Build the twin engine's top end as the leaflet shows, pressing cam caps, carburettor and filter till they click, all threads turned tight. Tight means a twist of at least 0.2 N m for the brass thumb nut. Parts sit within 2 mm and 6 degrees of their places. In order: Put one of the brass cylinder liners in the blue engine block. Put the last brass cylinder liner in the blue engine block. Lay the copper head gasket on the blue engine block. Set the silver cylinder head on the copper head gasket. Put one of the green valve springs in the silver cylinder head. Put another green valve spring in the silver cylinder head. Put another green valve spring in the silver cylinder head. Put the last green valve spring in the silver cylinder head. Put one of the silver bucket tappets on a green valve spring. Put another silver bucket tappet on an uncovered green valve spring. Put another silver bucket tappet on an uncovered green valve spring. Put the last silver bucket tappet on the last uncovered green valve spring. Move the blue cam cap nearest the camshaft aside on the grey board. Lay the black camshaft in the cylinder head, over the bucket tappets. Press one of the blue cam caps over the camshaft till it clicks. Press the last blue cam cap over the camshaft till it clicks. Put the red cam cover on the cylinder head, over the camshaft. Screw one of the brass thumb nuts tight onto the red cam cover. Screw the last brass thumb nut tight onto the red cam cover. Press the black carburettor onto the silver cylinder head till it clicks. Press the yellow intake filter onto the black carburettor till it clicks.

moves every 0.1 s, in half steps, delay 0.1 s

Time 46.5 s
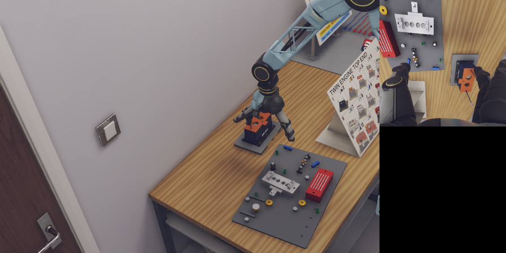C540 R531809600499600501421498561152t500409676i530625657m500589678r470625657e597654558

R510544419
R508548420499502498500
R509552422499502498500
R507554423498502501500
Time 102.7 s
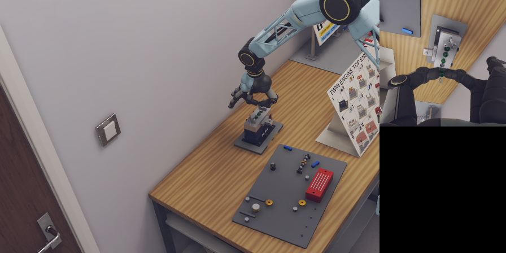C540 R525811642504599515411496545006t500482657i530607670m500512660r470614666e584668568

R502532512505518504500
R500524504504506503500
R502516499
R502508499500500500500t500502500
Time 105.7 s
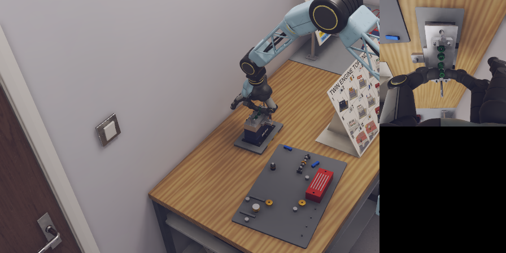C540 R526823646504599516420493560009t500481658i530608668m500514660r470612667e579675571

R499466498t500494500i500501500m500506500r500501500
R498456492t500492500i500508495m500510500r500510492
R495450480t500490501i500511492m500512501r500510493
R492452461t500489502i500511492m500511501r500513490
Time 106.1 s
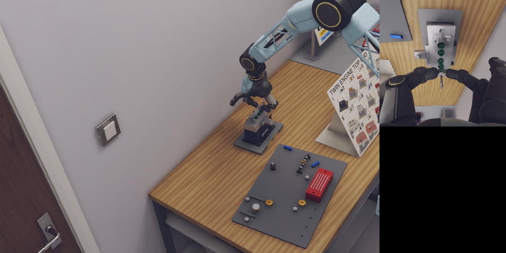C540 R526817645504599516420493559019t500477658i530612667m500519660r470610669e581672569

R484456426497500499500t500493501i500508494m500507500
R476462392496498500500t500497500m500504500r500508493
R470476368495496503500t500499499i500502498
R469494359495496503500r500504496
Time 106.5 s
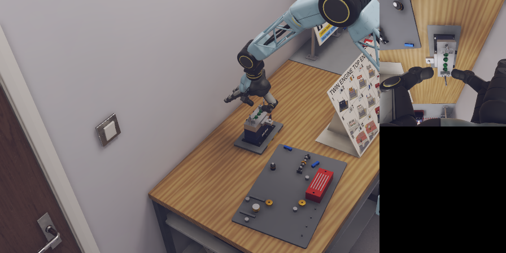C540 R523808632503599515420493559038t500468659i530624658m500529660r470621661e583664560

R469510359495498503500i500501499r500505496
R468516360494498501500i500503497
R469524359494498501500r500503497
R470528361495496503500
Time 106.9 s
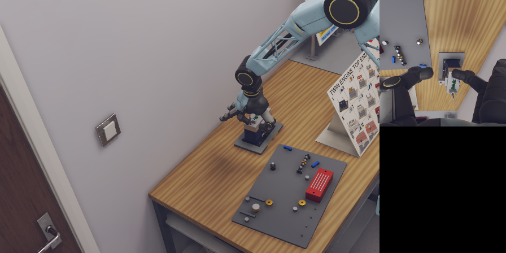C540 R517808604501599512419493558039t500467658i530622659m500530660r470624658e583658547

R471536363495496503500
R469538364495498503500
R469544366495498503500i500504496
R470546365495498503500
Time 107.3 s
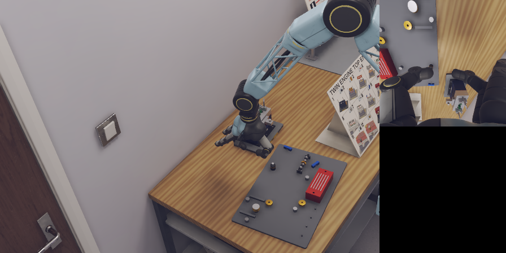C540 R510815576499600510418493556039t500467658i530622659m500530660r470625657e578658536

R470552368493496504500
R471556370493496504500
R474566375495496503500
R476572383495498503500
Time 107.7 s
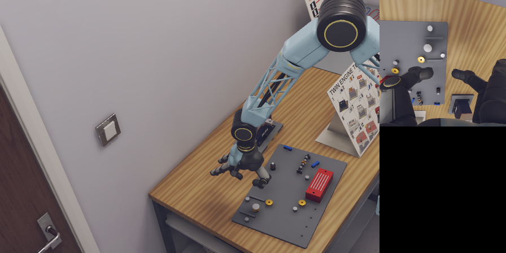C540 R504825549497600506417494555039t500467658i530622659m500530660r470625657e571662526

R481566412
R490552449497498504500
R495532478
R501520493
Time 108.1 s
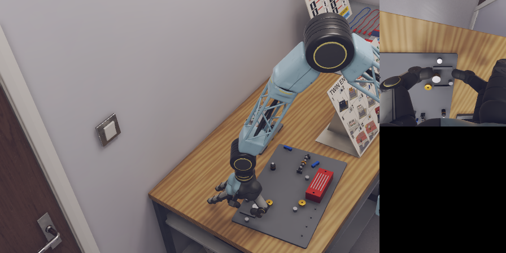C540 R500838531495600504416494554039t500467658i530622659m500530660r470625657e562670517

R499508498
hold
hold
R501500502
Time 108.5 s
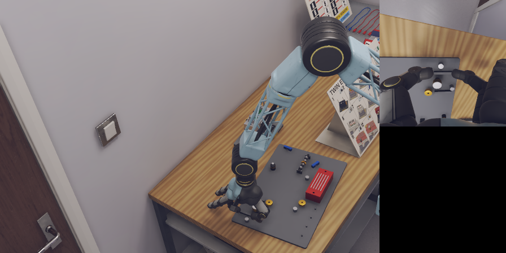C540 R500841530494600503416493554039t500467658i530622659m500530660r470625657e560672517

hold
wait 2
R500510500t500504500i500503498m500496500
R502520499t500506500m500495500
R502530499m500495500
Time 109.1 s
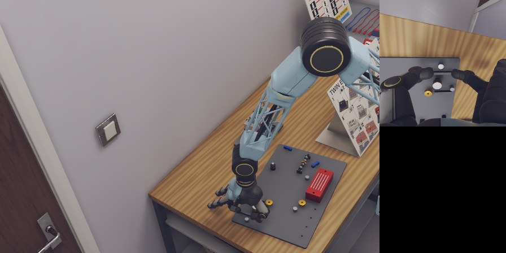C540 R500842530494600503416493554036t500469658i530623658m500528660r470625657e560672518

R502532499t500504500m500495500
R501528502m500495500
R501522502t500503500m500495500
R500514500t500503500m500495500
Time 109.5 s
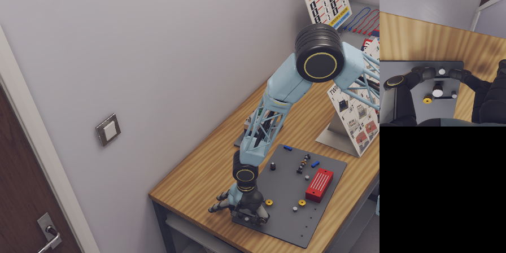C540 R500848530495600503416494554025t500473658i530624657m500522660r470625657e556676518

Rt500504500m500495500
R500504500t500504500m500495500
Rt500504500m500495500
Rt500504500m500495500
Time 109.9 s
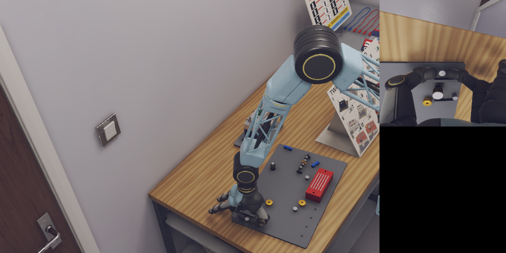C540 R500849530495600503416494553016t500477658i530625657m500516660r470625657e555677518

Rt500504500m500495500
Rt500500499m500499499
Rt500501499i500497503m500497498r500496503
Rt500502499i500493506m500497497r500493506
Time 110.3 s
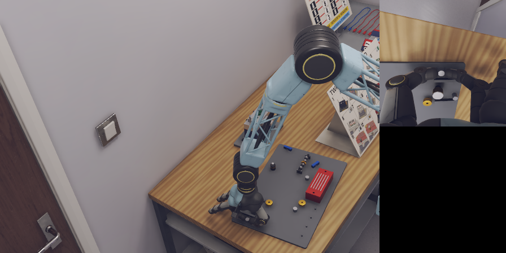C540 R500850530494600503416494554012t500478658i530624657m500513660r470624657e555677518

R500496500i500493506m500496498r500492506
R500488500i500492506r500492506
R501474502t500503500i500492506r500492506
R501456502i500492506r500493505
